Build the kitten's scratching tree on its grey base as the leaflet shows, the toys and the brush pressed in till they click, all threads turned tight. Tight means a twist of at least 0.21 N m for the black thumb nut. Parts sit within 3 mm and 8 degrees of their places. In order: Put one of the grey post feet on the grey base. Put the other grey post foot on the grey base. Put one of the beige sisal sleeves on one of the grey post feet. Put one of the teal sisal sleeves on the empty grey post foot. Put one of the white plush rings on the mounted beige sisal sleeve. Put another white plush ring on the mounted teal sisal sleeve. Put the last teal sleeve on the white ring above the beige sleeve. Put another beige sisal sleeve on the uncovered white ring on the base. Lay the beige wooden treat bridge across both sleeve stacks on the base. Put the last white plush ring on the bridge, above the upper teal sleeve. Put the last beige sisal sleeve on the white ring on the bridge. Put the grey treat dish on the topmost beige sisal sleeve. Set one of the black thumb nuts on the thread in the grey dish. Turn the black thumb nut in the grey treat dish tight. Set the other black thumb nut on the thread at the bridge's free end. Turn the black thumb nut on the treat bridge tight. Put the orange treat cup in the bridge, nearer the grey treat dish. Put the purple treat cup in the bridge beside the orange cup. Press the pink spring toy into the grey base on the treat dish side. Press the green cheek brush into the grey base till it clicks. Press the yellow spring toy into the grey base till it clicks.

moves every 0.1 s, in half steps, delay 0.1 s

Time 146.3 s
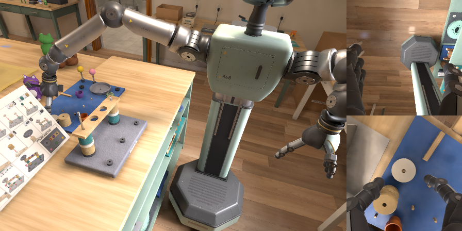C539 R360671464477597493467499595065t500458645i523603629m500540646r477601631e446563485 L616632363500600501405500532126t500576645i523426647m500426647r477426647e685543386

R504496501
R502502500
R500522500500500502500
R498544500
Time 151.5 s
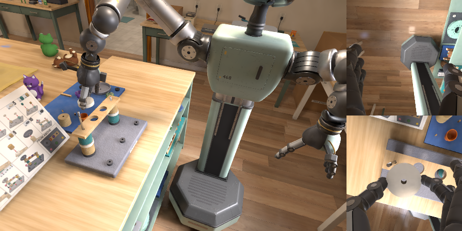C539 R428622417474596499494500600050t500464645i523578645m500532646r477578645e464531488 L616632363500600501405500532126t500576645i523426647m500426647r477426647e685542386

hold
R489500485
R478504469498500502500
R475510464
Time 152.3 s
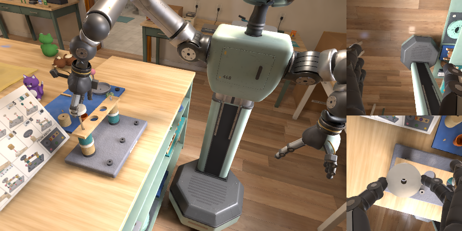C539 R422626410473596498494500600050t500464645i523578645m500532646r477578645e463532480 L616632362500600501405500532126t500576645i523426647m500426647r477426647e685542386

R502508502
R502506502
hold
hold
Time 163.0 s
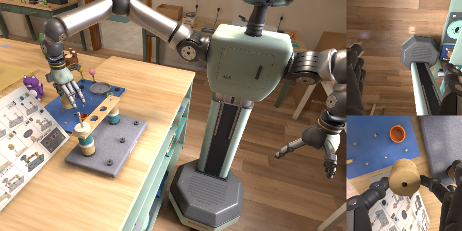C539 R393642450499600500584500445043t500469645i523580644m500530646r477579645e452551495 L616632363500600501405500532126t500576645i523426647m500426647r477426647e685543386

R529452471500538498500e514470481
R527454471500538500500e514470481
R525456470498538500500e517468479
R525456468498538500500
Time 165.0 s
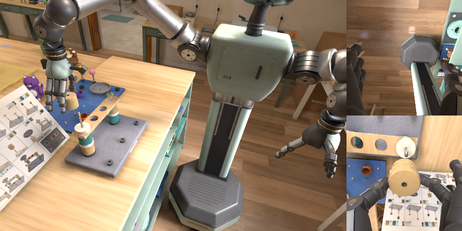C539 R415615412500600500488500401043t500469645i523578645m500530646r477578645e463534472 L616632363500600501405500532126t500576645i523426647m500426647r477426647e685542386

R535508489
R526512493
R513512499500500500500
R506510501
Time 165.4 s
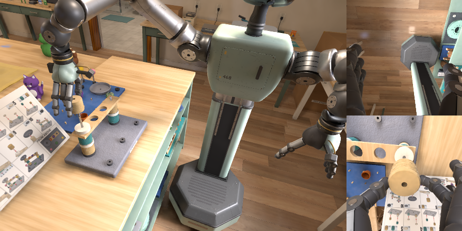C539 R421617409500600500488500401043t500469645i523578645m500530646r477578645e462534474 L616632363500600501405500532126t500576645i523426647m500426647r477426647e685542386

R502510502
R502510502
hold
hold
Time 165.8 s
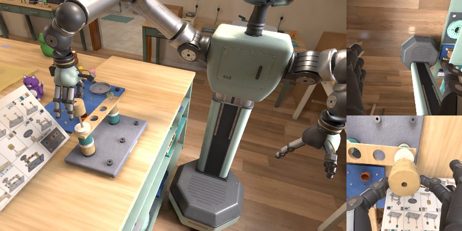C539 R422620409500600500488500401043t500469645i523578645m500530646r477578645e461536474 L616632363500600501405500532126t500576645i523426647m500426647r477426647e685542386

hold
hold
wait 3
R504522503
R504546503
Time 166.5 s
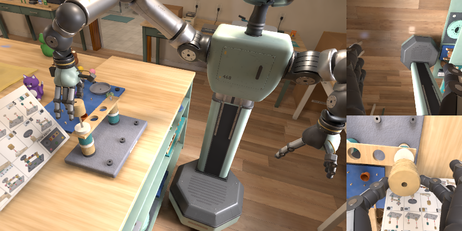C539 R422620409500600500488500401043t500469645i523578645m500530646r477578645e461536474 L616632363500600501405500532126t500576645i523426647m500426647r477426647e685542386

R502566502
R500570502500500500500
R502558502
R502532500
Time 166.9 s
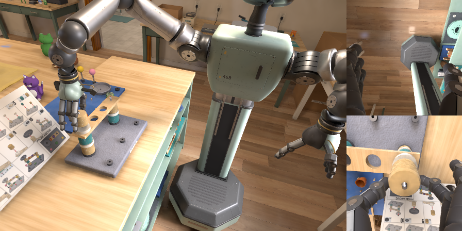C539 R422635410500600501488501401043t500469645i523578645m500530646r477578645e457542474 L616632363500600501405500532126t500576645i523426647m500426647r477426647e685542386

R504514503
hold
hold
hold
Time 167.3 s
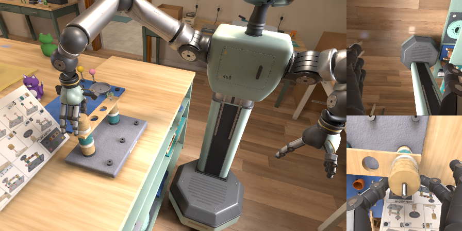C539 R422638409500600500488500401043t500469645i523578645m500530646r477578645e455544474 L616632363500600501405500532126t500576645i523426647m500426647r477426647e685542386

Rt500510498m500488498
Rt500498501i500504498m500496500r500504498
Rt500473502i500512493m500524503r500512493
Rt500444492i500517490m500552495r500518489
Rt500438483i500517489m500565484r500515490
Rt500452480i500515489m500550480r500513490
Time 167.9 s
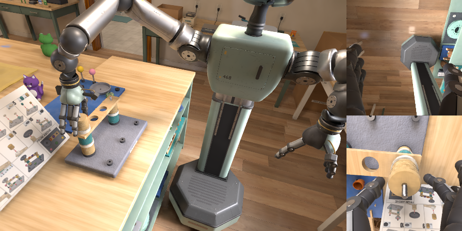C539 R422638409500600500488500401084t500449648i523587640m500551650r477588640e455544474 L616632363500600501405500532126t500576645i523426647m500426647r477426647e685542386

Rt500472483i500510492r500509492
Rt500485489m500512491
hold
hold
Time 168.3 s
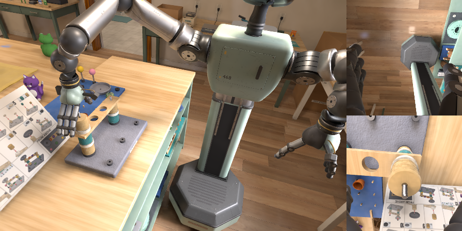C539 R422638410500600500488500401126t500405631i523602629m500600631r477601630e455544475 L616632363500600501405500532126t500576645i523426647m500426647r477426647e685542386

Rt500496496
R504496501t500501500i500498501m500498501r500498501
R506482501t500505505i500494504m500494504r500494504
R505468505t500508508i500490506m500490506r500491506
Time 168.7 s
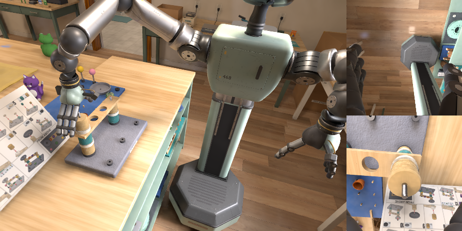C539 R422638409500600500488500401126t500399626i523602629m500601629r477601630e455544475 L616632363500600501405500532126t500576645i523426647m500426647r477426647e685542386

R490456516t500511510i500489507m500489507r500489507
R471452531t500512510i500488508m500488508r500488508
R451452547t500513509i500489507m500489507r500490506
R440462563t500509505i500493504m500494504r500493504
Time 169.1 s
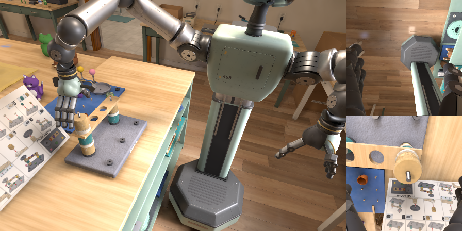C539 R419630412500600500488500401126t500408635i523590637m500590637r477589637e457540477 L616632363500600501405500532126t500576645i523426647m500426647r477426647e685542386

R443480578t500508505i500494504m500495504r500495504
R454496591i500496503m500496503r500496503e507490536
R467510599i500496503m500495503r500496503e506492550
R481520600t500502501i500499500m500497501r500497501
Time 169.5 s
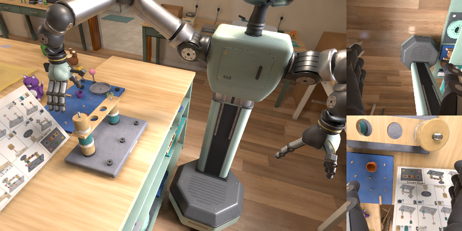C539 R407625428500600500488500401126t500417641i523582642m500582642r477582642e458539484 L616632363500600501405500532126t500576645i523426647m500426647r477426647e685543386

R489528600t500506502i500497501m500496502r500496502
R491532600t500501500i500499500m500499500r500499500
R492534598i500499501
R494536597m500501500
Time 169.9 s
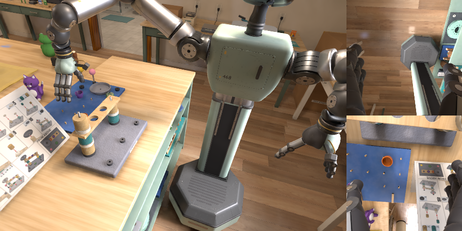C539 R403631450500600500488500401126t500422643i523579643m500578644r477578644e458542500 L616632363500600501405500532126t500576645i523426647m500426647r477426647e685543386

R496534595
R498536598t500499500e516506550
R497536600
R498536596
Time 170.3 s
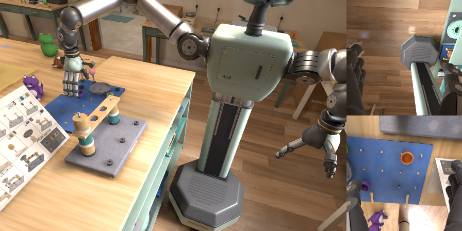C539 R402639471500600500488500401126t500420642i523579644m500579644r477579644e461545514 L616632363500600501405500532126t500576645i523426647m500426647r477426647e685543386

R498538596
R498538598
R498538598
R498538596
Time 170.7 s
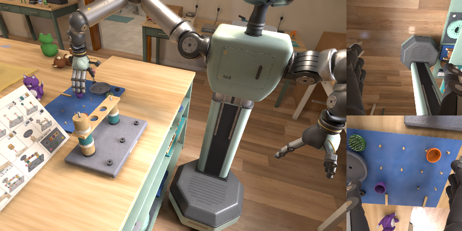C539 R401648492500600500488500401126t500419642i523579644m500579644r477579643e464547523 L616632363500600501405500532126t500576645i523426647m500426647r477426647e685543386

R500540598
R498540596
R498542596
R498542596500498502500
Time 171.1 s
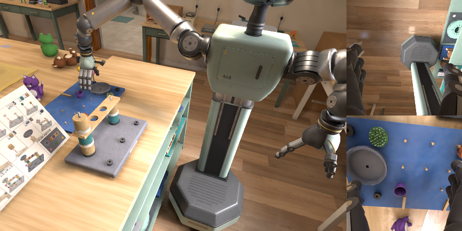C539 R400657513500600500488500401126t500419642i523579644m500579644r477579643e466549529 L616632363500600501405500532126t500576645i523426647m500426647r477426647e685543386

R499544594
R499544592
R499540571
R499532553
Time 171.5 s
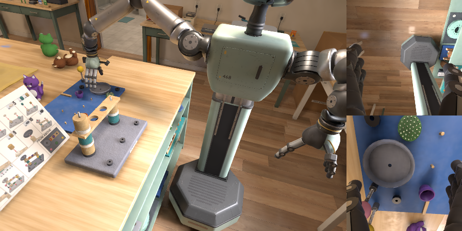C539 R400667533500600499489499401126t500419642i523579644m500579644r477579643e466554533 L616632363500600501405500532126t500576645i523426647m500426647r477426647e685543386

R502520529
hold
hold
hold
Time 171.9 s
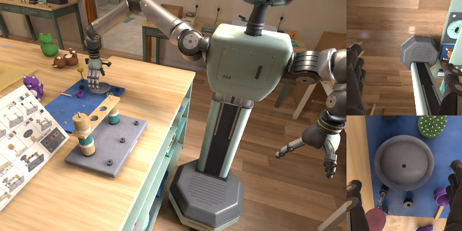C539 R399672540500600500489500401126t500419642i523579644m500579644r477579643e465558534 L616632363500600501405500532126t500576645i523426647m500426647r477426647e685543386

R504518501
R506538499
R504548499
R504544501
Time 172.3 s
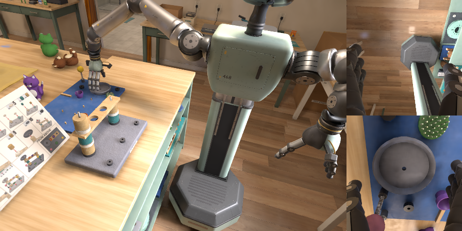C539 R400676540500600500489500401126t500419642i523579644m500579644r477579643e464560534 L616632363500600501405500532126t500576645i523426647m500426647r477426647e684543386

R504534501
R504522499
R504510501
R502502500
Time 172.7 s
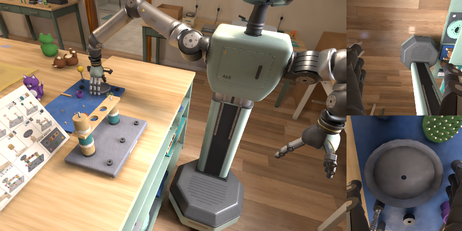C539 R400684540500600500489500401126t500419642i523579644m500579644r477579643e462565534 L616632363500600501405500532126t500576645i523426647m500426647r477426647e685543386

hold
hold
Rt500503501i500498501m500497501
Rt500506503i500495503m500493503r500497502
hold
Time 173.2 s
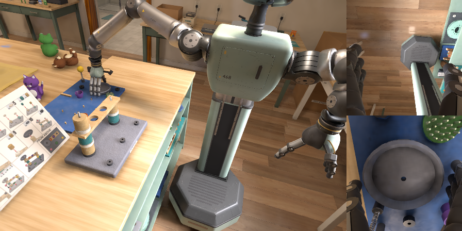C539 R400685540500600500489500401126t500420643i523578644m500578644r477579644e462565534 L616632363500600501405500532126t500576645i523426647m500426647r477426647e684543386

Rt500503502i500495502m500496502r500497502
Rt500502501i500494501m500496501r500496502
Rt500502500i500495500m500495500r500496501
Rt500503500i500496500r500496501
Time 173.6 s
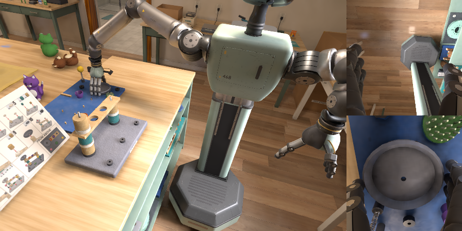C539 R400685540500600500489500401126t500424645i523571647m500572647r477575646e462565534 L616632363500600501405500532126t500576645i523426647m500426647r477426647e684543386

Rt500503500i500496500m500496500r500495501
Rt500503500i500496500m500496500r500494500
Rt500505500i500496500m500501500
Rt500499500i500496500m500501500r500496500
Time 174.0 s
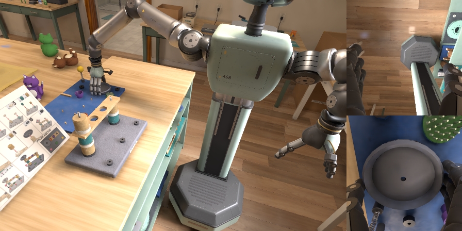C539 R400685540500600500489500401122t500427645i523566647m500567647r477568647e462565534 L616632363500600501405500532126t500576645i523426647m500426647r477426647e684543386

Rt500499500i500501500r500495500
Rr500495500
Rr500495500
Rt500505501i500498500m500499500r500499500
Rt500512503i500494501m500495501r500497501
Rt500518505i500491502m500491502r500493502
Rt500519504i500490502m500491502r500490502
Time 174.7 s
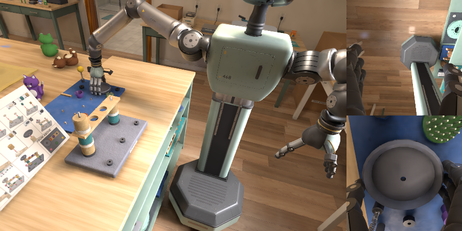C539 R400685540500600500489500401121t500429645i523565647m500568647r477564646e462565534 L616632363500600501405500532126t500576645i523426647m500426647r477426647e684543386

R502494500t500519504i500489502m500490502r500488502
R502480500
R502464500
R506452491
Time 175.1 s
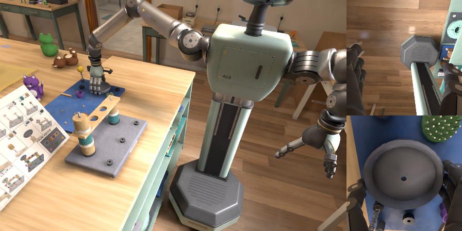C539 R400682539500600500489500401119t500430645i523565647m500567647r477563647e463564534 L616632363500600501405500532126t500576645i523426647m500426647r477426647e685543386

R508444473
R509438449
R509436426
R512436413
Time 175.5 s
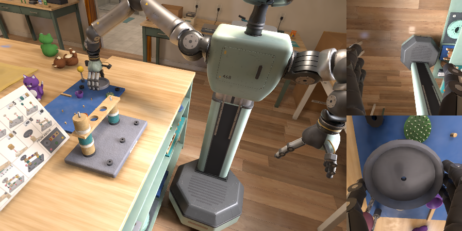C539 R401670531499600500489500401119t500430645i523565647m500567647r477563647e466557534 L616632363500600501405500532126t500576645i523426647m500426647r477426647e684543386

R513438409
R513442409
R513444409
R513444407
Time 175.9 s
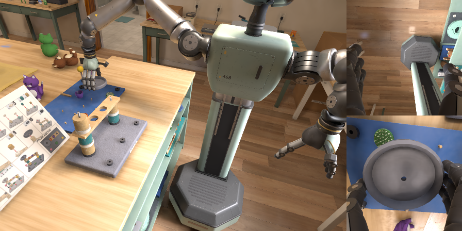C539 R403658511499600500489500401119t500430645i523565647m500567647r477563647e468549531 L616632363500600501405500532126t500576645i523426647m500426647r477426647e684543386

R514444405
R515448407
R516448405
R514448405
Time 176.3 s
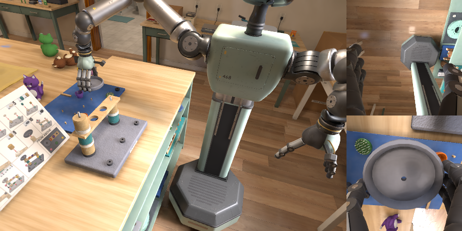C539 R405647491499600500489500401119t500430645i523565647m500567647r477563647e467546526 L616632363500600501405500532126t500576645i523426647m500426647r477426647e684542386

R514450405
R514450405t500517503i500489502m500490502
R514450403e481486445
R516450405e490472432
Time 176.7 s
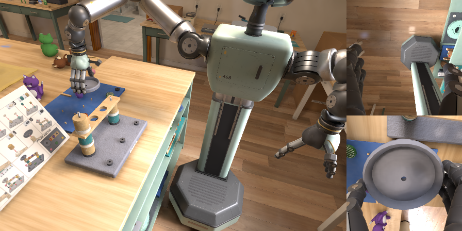C539 R408636470499600500489500401119t500430645i523565647m500567647r477563647e464544519 L616632363500600501405500532126t500576645i523426647m500426647r477426647e684542386

R516452405e497464426
R518452406e497470426
R519452402e495476425
R518458404498502500500
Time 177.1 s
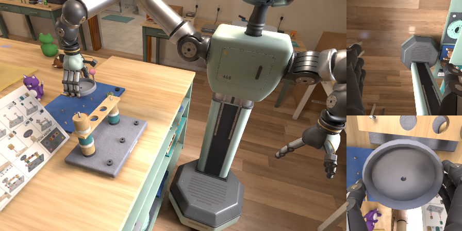C539 R411626448500600501489501401119t500430645i523565647m500567647r477563647e462537504 L616632363500600501405500532126t500576645i523426647m500426647r477426647e685543386

R518464406
R516480422
R514494444
R508500471
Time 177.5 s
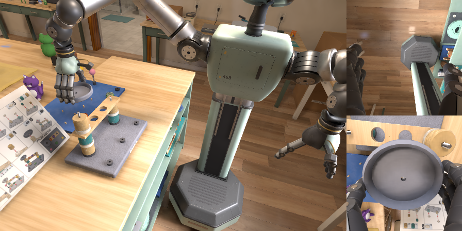C539 R414621429500600501488501401119t500430645i523565647m500567647r477563647e462534489 L616632362500600501405500532126t500576645i523426647m500426647r477426647e685542386

hold
hold
hold
R510498484
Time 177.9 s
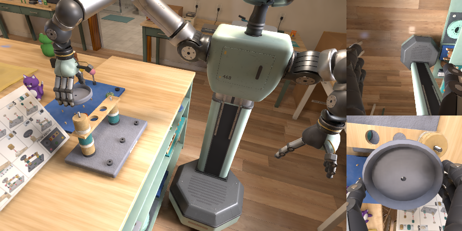C539 R414621427500600500488500401119t500430645i523565647m500567647r477563647e462534486 L616632363500600501405500532126t500576645i523426647m500426647r477426647e685542386

R518498465
R522500455
R523500458
R523502458
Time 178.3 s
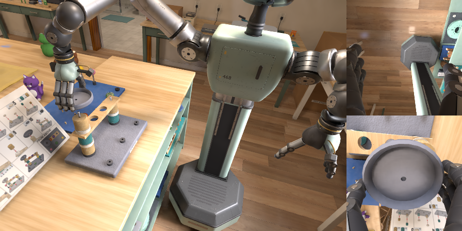C539 R417622419500600500488500401119t500430645i523565647m500567647r477563647e462534482 L616632362500600501405500532126t500576645i523426647m500426647r477426647e685542386

R521502459
R518506465
R516510471
R512510482
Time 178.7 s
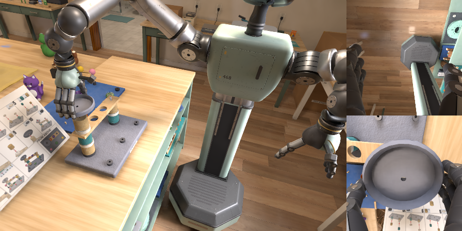C539 R421623411500600500488500401119t500430645i523565647m500567647r477563647e462534475 L616632363500600501405500532126t500576645i523426647m500426647r477426647e685542386

R505510495
R502510502
R501508504
R502504502
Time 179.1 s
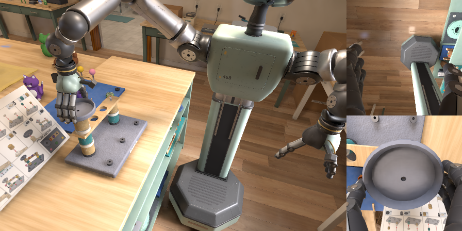C539 R422626409500600500488500401119t500430645i523565647m500567647r477563647e461535474 L616632363500600501405500532126t500576645i523426647m500426647r477426647e685542386

hold
hold
hold
R504510503
R504522503
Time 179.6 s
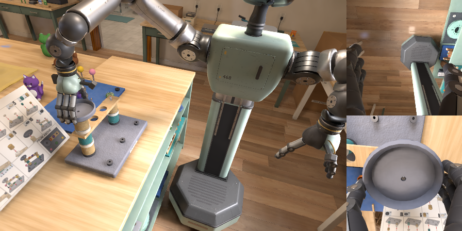C539 R422627409500600500488500401119t500430645i523565647m500567647r477563647e461536474 L616632363500600501405500532126t500576645i523426647m500426647r477426647e685542386

R502524502
R502518502
R502508502
hold
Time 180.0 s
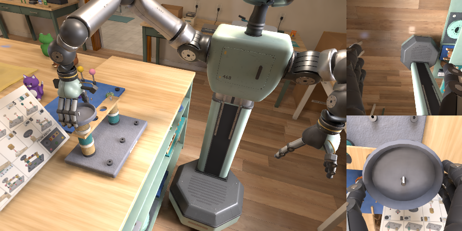C539 R422632409500600500488500401119t500430645i523565647m500567647r477563647e459538474 L616632363500600501405500532126t500576645i523426647m500426647r477426647e685542386

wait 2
R502502502t500513504i500492502m500493502r500491502
Rt500504502i500497501m500498501r500497501
Rt500499500i500501500m500501500r500501500
hold
Ri500501500m500501500r500501500
R502500502t500499500i500501500m500501500r500501500
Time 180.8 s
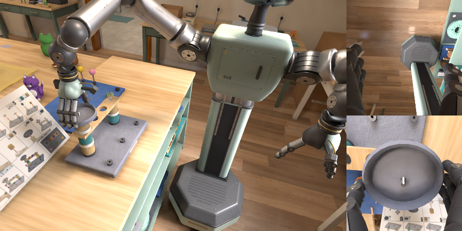C539 R422632409500600500488500401123t500427644i523566647m500568647r477564647e459538474 L616632363500600501405500532126t500576645i523426647m500426647r477426647e685542386

Rt500498500i500503500m500503500r500503500
Rt500494500i500507500m500506500r500508500
Rt500493498i500509498m500508498r500511498
Rt500496499m500505499
Rt500500499m500502499
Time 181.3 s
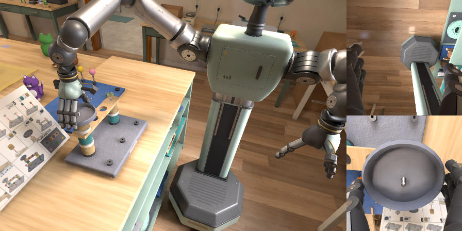C539 R422632409500600500488500401126t500422644i523573646m500575646r477572646e459538474 L616632363500600501405500532126t500576645i523426647m500426647r477426647e685542386

hold
Ri500501500r500501500
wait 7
R502494502
R504480503
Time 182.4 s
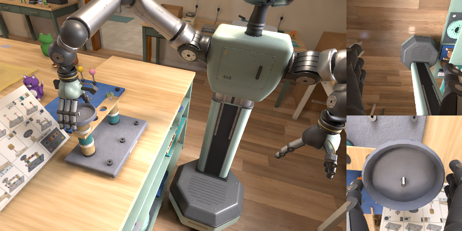C539 R422632409500600500488500401126t500422643i523577645m500577645r477577645e459538474 L616632363500600501405500532126t500576645i523426647m500426647r477426647e685542386

R504464501
R504456501
R502460502
R502476502
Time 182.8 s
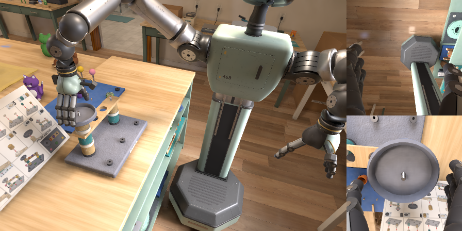C539 R422626409500600500488500401126t500422643i523577645m500577645r477577645e461536474 L616632363500600501405500532126t500576645i523426647m500426647r477426647e685542386

hold
hold
hold
hold
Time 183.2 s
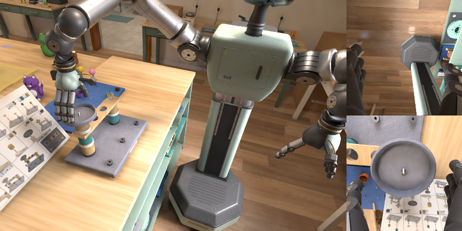C539 R422623409500600500488500401126t500422643i523577645m500577645r477577645e462534474 L616632363500600501405500532126t500576645i523426647m500426647r477426647e685542386

hold
Ri500504498r500504498
Rt500501501i500513494m500499501r500513494
Rt500502501i500515492m500498501r500516492
Rt500502502i500516490r500517490
Ri500513491m500498501r500513491
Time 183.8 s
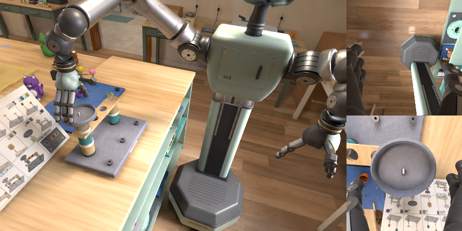C539 R422623409500600500488500401126t500422643i523587640m500576646r477587640e462534474 L616632363500600501405500532126t500576645i523426647m500426647r477426647e685542386

Ri500510492r500511492
Ri500507494
Rt500501500
R503494505t500503500m500498500
